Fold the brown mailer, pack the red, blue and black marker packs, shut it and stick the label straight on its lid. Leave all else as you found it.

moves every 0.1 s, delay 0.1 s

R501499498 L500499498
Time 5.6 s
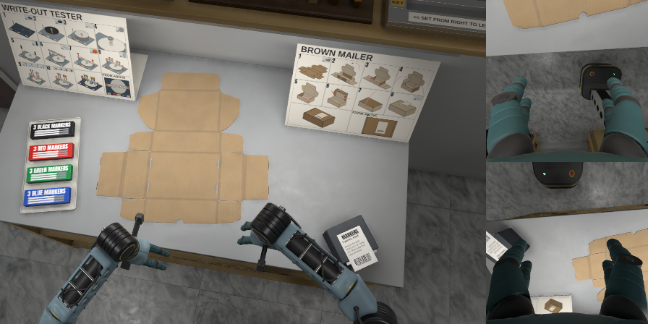C570 R514777297500600500403500523112t519434631i519566631m481566631r481434631e567734243 L428792290500600500597500477112t519566631i519434631m481434631r481566631e387760230

R501497498 L500497498
R501491498e498492500 L500491498e500492500
R501485499e498486501 L501485498e500486500
R501483499e499484501 L501483498e500484501
Re499489501 L501488498
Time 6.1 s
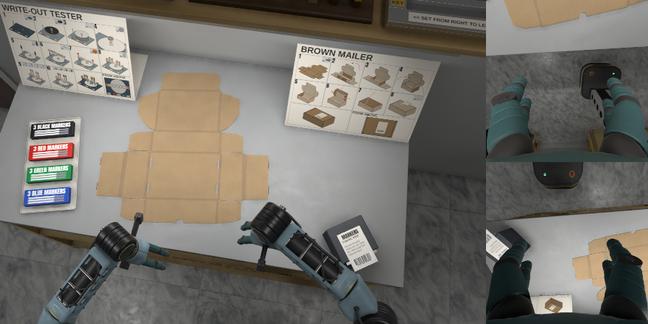C570 R514774297500600500403500523112t519434631i519566631m481566631r481434631e567731243 L428789290500600500597500477112t519566631i519434631m481434631r481566631e386757230

hold
hold
hold
hold
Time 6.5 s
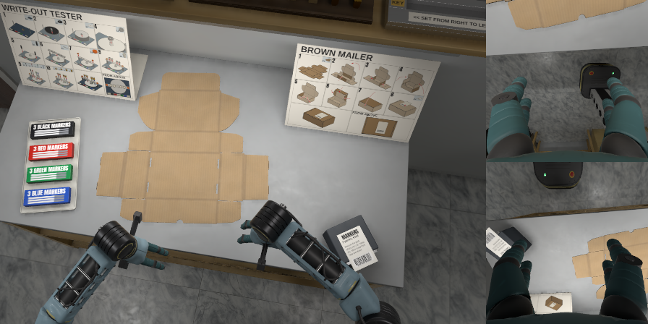C570 R514772297500600500403500523112t519434631i519566631m481566631r481434631e567729243 L428787290500600500597500477112t519566631i519434631m481434631r481566631e386755230

B502505501
R501499498 B507513502
B512523502
B517532503
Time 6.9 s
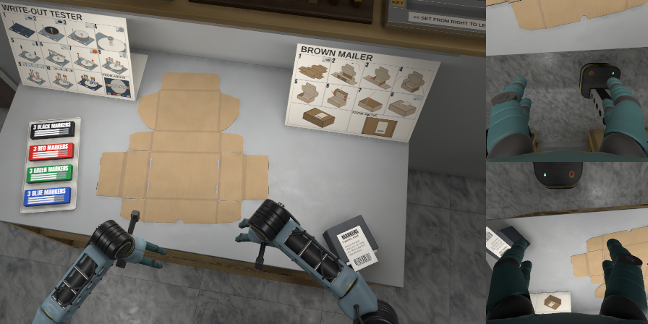C570 R510772300500600500403500523112t519434631i519566631m481566631r481434631e563729247 L425786292500600500597500478112t519566631i519434631m481434631r481566631e382755233

B521541505
B525548506
B528553506
B530557506
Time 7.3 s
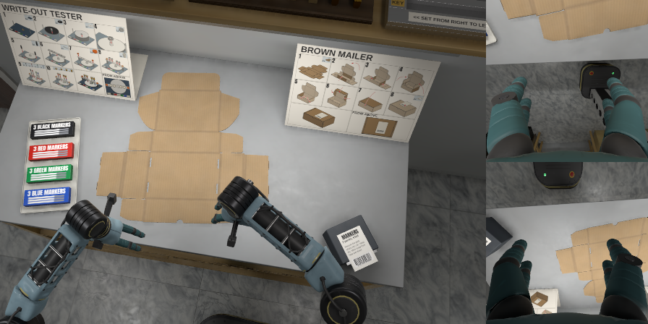C570 R491772314500600500402500521112t519434631i519566631m481566631r481434631e545729262 L406787306500600500598500479112t519566631i519434631m481434631r481566631e365755245

B531560507
B531561507
B530560507
B529557507
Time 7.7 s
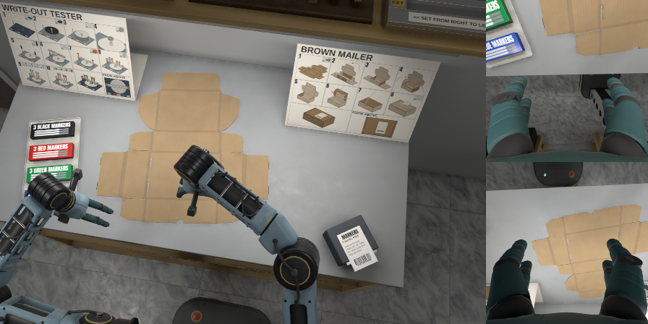C570 R466772333500600500402500519112t519434631i519566631m481566631r481434631e522729281 L381787322500600500598500481112t519566631i519434631m481434631r481566631e342755261

B528553506
B525548505
B521541505
B517533504
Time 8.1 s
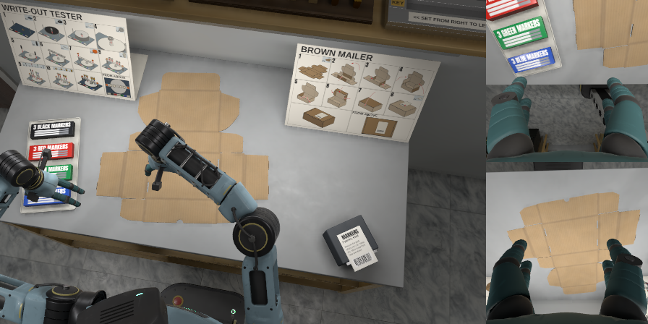C570 R446772347500600500402500518112t519434631i519566631m481566631r481434631e504729296 L362787335500600500598500483112t519566631i519434631m481434631r481566631e323755273

B513524503
B508515501
hold
hold
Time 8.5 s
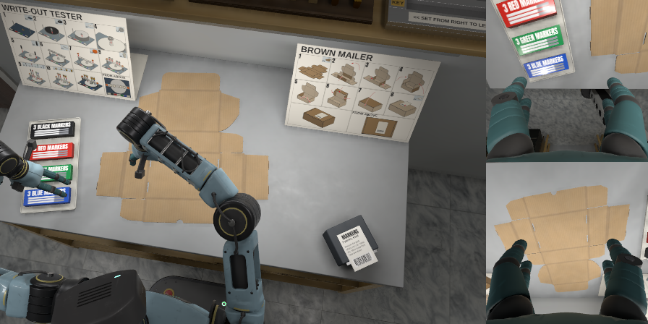C570 R439772352500600500401500517112t519434631i519566631m481566631r481434631e497729301 L355787339500600500599500483112t519566631i519434631m481434631r481566631e317755277

hold
hold
hold
hold
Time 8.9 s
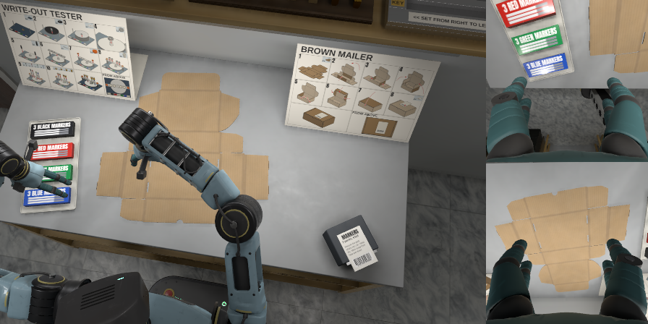C570 R440772351500600500401500517112t519434631i519566631m481566631r481434631e497729301 L355787339500600500599500483112t519566631i519434631m481434631r481566631e317755277

hold
hold
hold
R501500500
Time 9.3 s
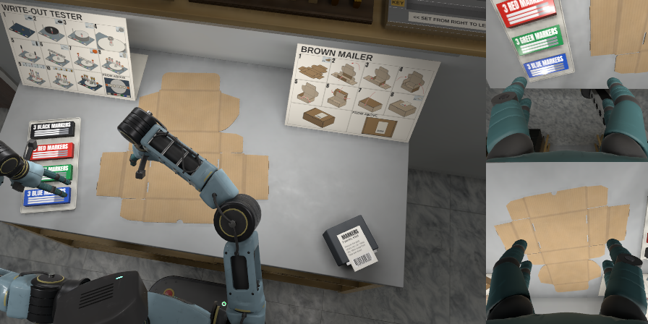C570 R440772351500600500401500517112t519434631i519566631m481566631r481434631e497729301 L355787339500600500599500483112t519566631i519434631m481434631r481566631e317755277

R500502503502502502500
R500504509505504505500
R500507517508507509500
R500508526512510513500
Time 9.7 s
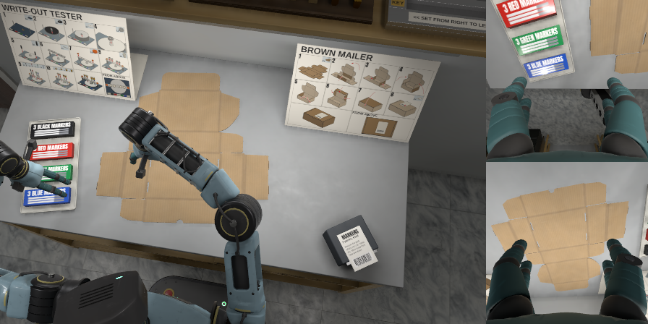C570 R439773354496600504402496520112t519434631i519566631m481566631r481434631e499730301 L355787339500600500599500483112t519566631i519434631m481434631r481566631e317755277

R499510534515512517500
R498509540519515522500e532517505
R497505544521516528500e539521505
R498499546523517534500e545526504
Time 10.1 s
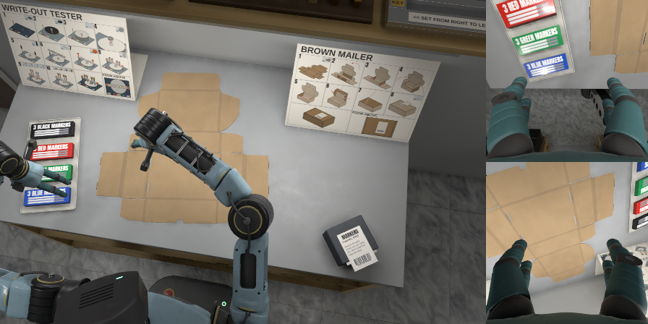C570 R438776366478595523409472531112t519434631i519566631m481566631r481434631e507734303 L355787339500600500599500483112t519566631i519434631m481434631r481566631e317756277

R500491546525517539500
R502481542526516545500
R505469534526514550500
R512457523528510554500
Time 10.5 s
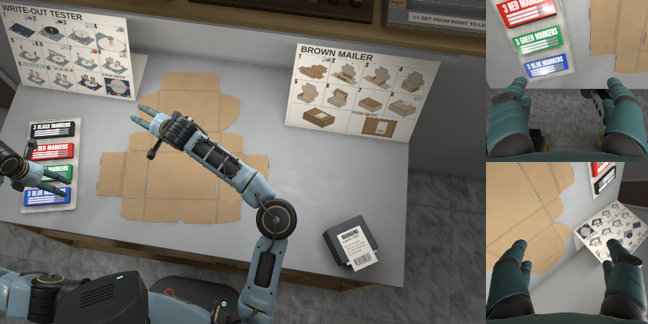C570 R437772381448568552438429532112t519434631i519566631m481566631r481434631e523742302 L355787339500600500599500483112t519566631i519434631m481434631r481566631e317756277

R526446513531506555500
R540442505534503550500e556545474
R550445496535499542500e549545472 Le500499500
R552454485533493533500e541541469
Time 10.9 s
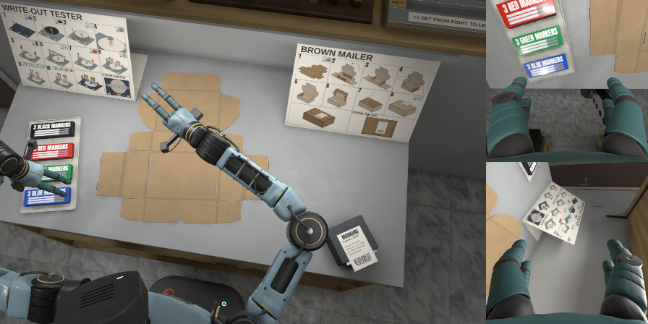C570 R447754386430513570486401505112t519434631i519566631m481566631r481434631e541755295 L355787339500600500599500483112t519566631i519434631m481434631r481566631e317756277

R549468471531487524500 Le499497499
R543486456526480515500e532535467
R537507445521475505500e529532465
R531529438515472495500e527528462
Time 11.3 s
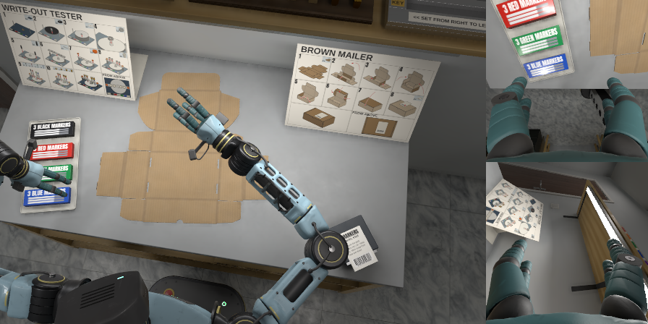C570 R461745376420478556509404475112t519434631i519566631m481566631r481434631e552766285 L355787339500600500599500483112t519566631i519434631m481434631r481566631e317756277

R527551434507471485500e524524462
R527569435500472477500e521519463
R529582437493474470500e518515464
R534590442488478465500e516510466
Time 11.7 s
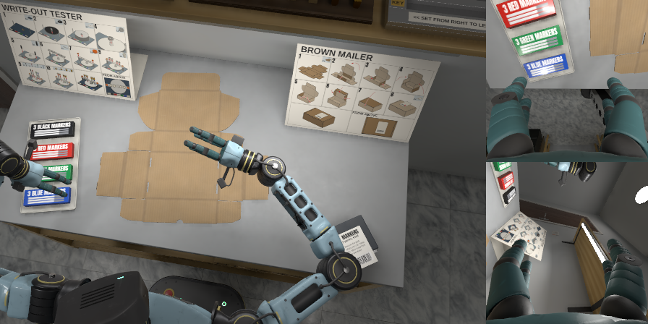C570 R468763355405492530500404472112t519434631i519566631m481566631r481434631e559773272 L355787339500600500599500483112t519566631i519434631m481434631r481566631e317756277

R539592447484483463500e513507469
R544588453481487462500e511504472
R546580459480491464500e509502476
R546569465481495466500e507500480 Le500498499
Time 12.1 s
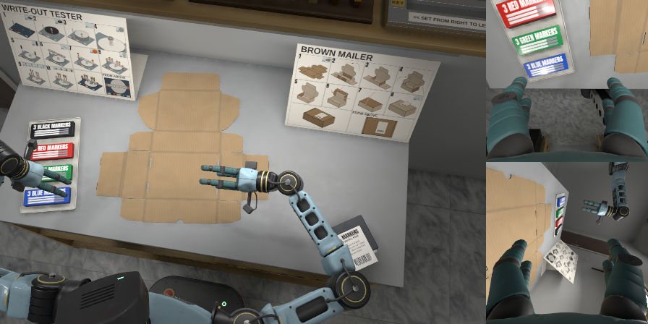C570 R481791340406532512467407487112t519434631i519566631m481566631r481434631e563774262 L355787339500600500599500483112t519566631i519434631m481434631r481566631e317756277

R543557470484498471500e505500484
R536544476487499476500e504499487
R528531482491500482500e503499491
R518518489494500488500
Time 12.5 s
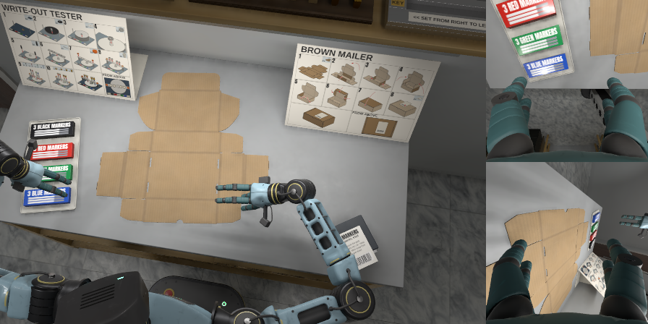C570 R493808331418557504443418500112t519434631i519566631m481566631r481434631e565774257 L355787339500600500599500483112t519566631i519434631m481434631r481566631e317755277

hold
hold
hold
hold
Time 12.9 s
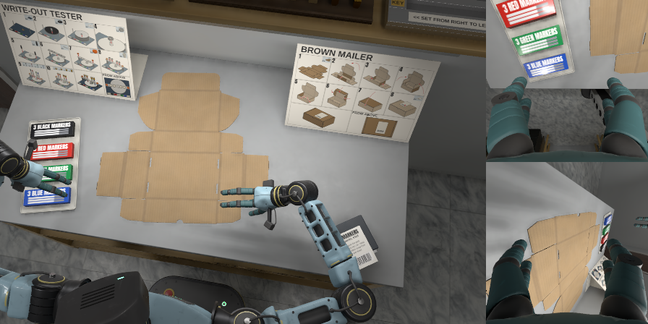C570 R495810330421562502438421502112t519434631i519566631m481566631r481434631e565774257 L355787339500600500599500483112t519566631i519434631m481434631r481566631e317756277

hold
hold
hold
R500499498
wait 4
L500500499
L501502502502500500500
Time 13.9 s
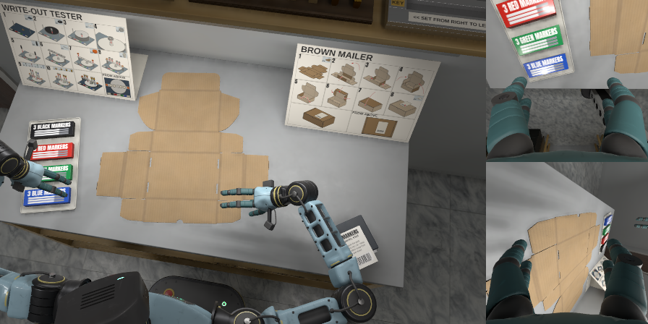C570 R495810330421562502438421502112t519434631i519566631m481566631r481434631e565774257 L355787339500600500599500483112t519566631i519434631m481434631r481566631e317756277

L504506507505501499500e499500501
L508512515509503498500e499501500
L513517524513505497500e500504500
L518521533518507497500
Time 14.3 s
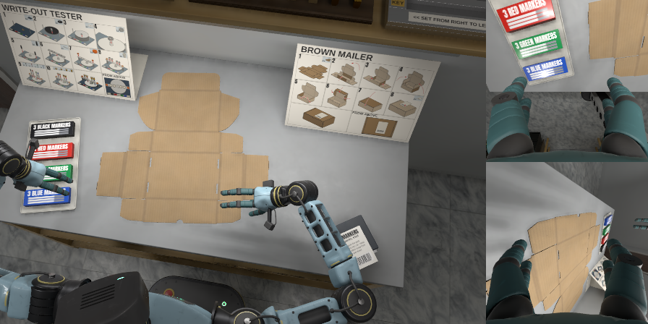C570 R495810330421562502438421502112t519434631i519566631m481566631r481434631e565774257 L357789342501600505598500482112t519566631i519434631m481434631r481566631e317756277

L524524541523509496500
L531524546528513495500
L540523549533517493500
L551519548537522492500
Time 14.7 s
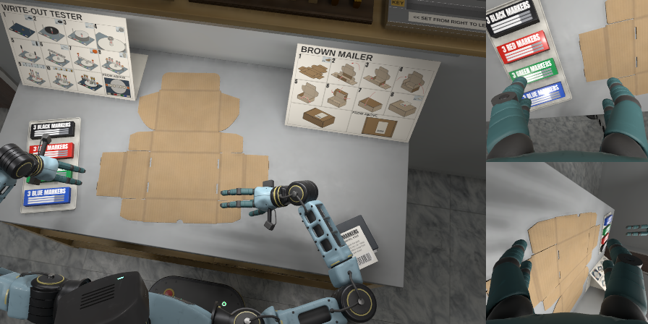C570 R495810330421562502438421502112t519434631i519566631m481566631r481434631e565774257 L364797355507596528596501472112t519566631i519434631m481434631r481566631e317759279

L562513544540527491500
L571504537543530488500e501511504
L574491532545530483500e501509504
L572477527546528478500e500506504
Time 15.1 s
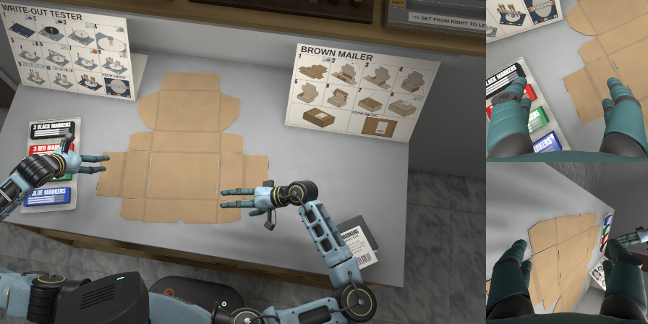C570 R495810330421562502438421502112t519434631i519566631m481566631r481434631e565773257 L383801370528576559585509449112t519566631i519434631m481434631r481566631e318764280

L566465519546528474500e502508505
L558454507549531477500e502507505
L547449489553536488500
L539454467557542500500
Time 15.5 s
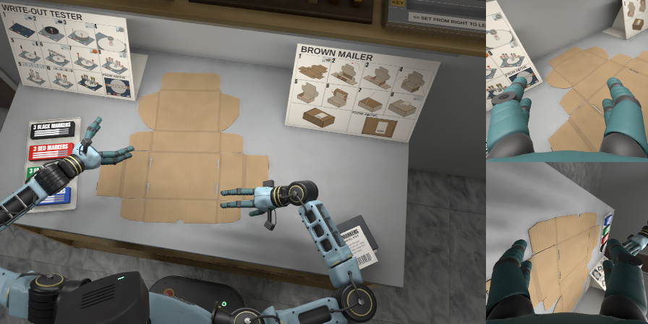C570 R495810330421562502438421502112t519434631i519566631m481566631r481434631e565774257 L404789377561531572570520432112t519566631i519434631m481434631r481566631e318765281

L533470445556547510500
L528495425550552517500
L518522412542555523500
L504542410534553528500
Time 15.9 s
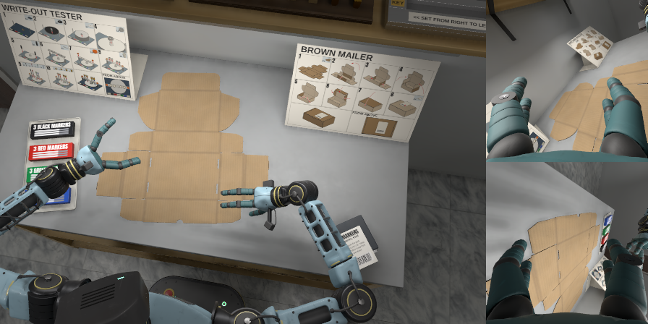C570 R495810330421562502438421502112t519434631i519566631m481566631r481434631e565774257 L415779361590502544532566432112t519566631i519434631m481434631r481566631e317762279

L489554422531547533500
L477556442531538536500
L470552462533530536500e497492491
L466545478532523533500e497492491
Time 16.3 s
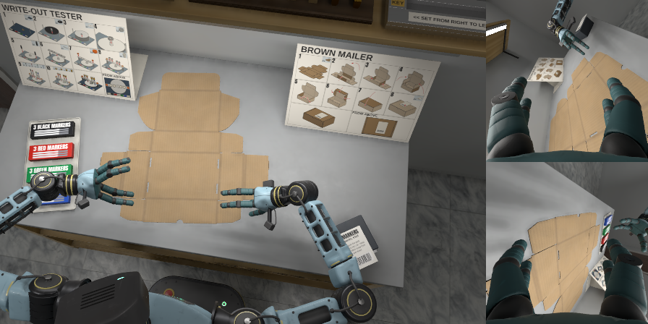C570 R495810330421562502438421502112t519434631i519566631m481566631r481434631e565774257 L413795337596527503477588458112t519566631i519434631m481434631r481566631e316759275

L467537487529519529500e498494491
L470529493523515524500
L476521496517512519500
L483514498511508513500
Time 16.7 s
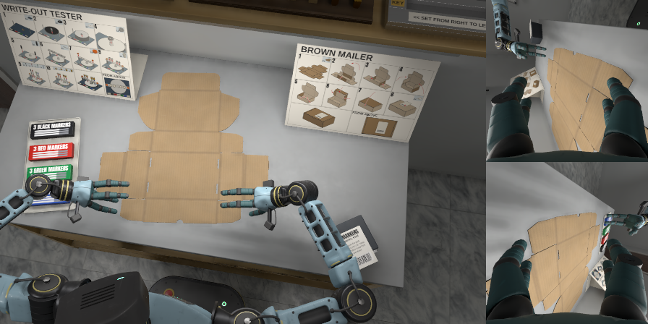C570 R495810330421562502438421502112t519434631i519566631m481566631r481434631e565774257 L403807333584554497446584492112t519566631i519434631m481434631r481566631e316757273

L490507499507504508500
hold
hold
hold
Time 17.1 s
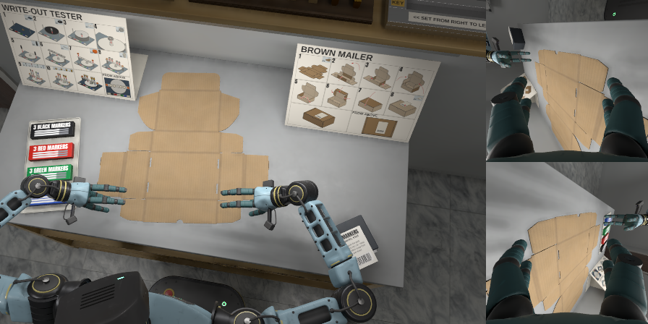C570 R495810330421562502438421502112t519434631i519566631m481566631r481434631e565774257 L399810333579561498439579502112t519566631i519434631m481434631r481566631e316756272

hold
hold
hold
L500499498
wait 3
R500501499t500503500i500497500m500497500r500503500 L500501498t500497500i500504500m500504500r500496500
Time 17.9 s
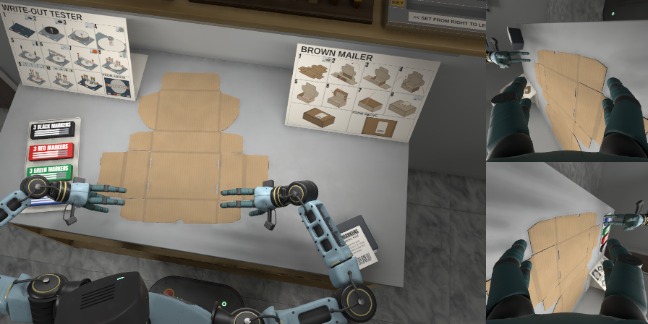C570 R495810330421562502438421502112t519434631i519566631m481566631r481434631e565774257 L399810333579562498439579502112t519566631i519434631m481434631r481566631e316756272

R500503499t500512500i500488500m500488500r500512500 L500503498t500488500i500512500m500512500r500488500
R500504499t500512500 L500505499t500488500i500512500m500512500r500488500
R500505499t500511500i500489500m500489500r500511500 L500505499t500489500i500511500m500511500r500489500
R500505499t500511500i500489500m500489500r500511500 L500505500t500489500i500511500m500511500r500489500
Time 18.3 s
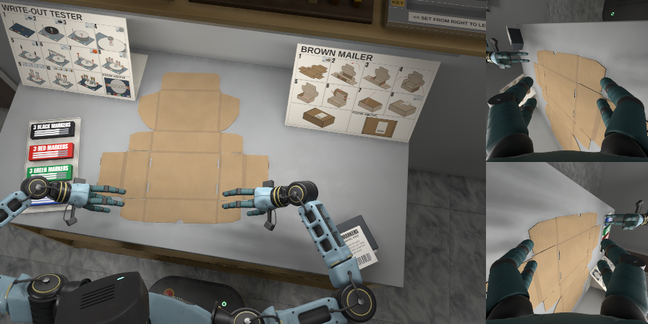C570 R495811330421562502438421502091t519447631i519554631m481554631r481446631e565774257 L399811333579562498439579502091t519553631i519446631m481446631r481554631e316756272

R500505499t500511500i500489500m500489500r500511500 L500505499t500489500i500511500m500511500r500489500
R500505499t500511500i500489500m500489500r500511500 L500505499t500489500i500511500m500511500r500489500
R500505499t500509500i500489500m500489500r500511500 L500505499t500491500i500511500m500511500r500489500
R500505500t500504500i500496500m500496500r500504500 L500505499i500510500m500510500r500490500
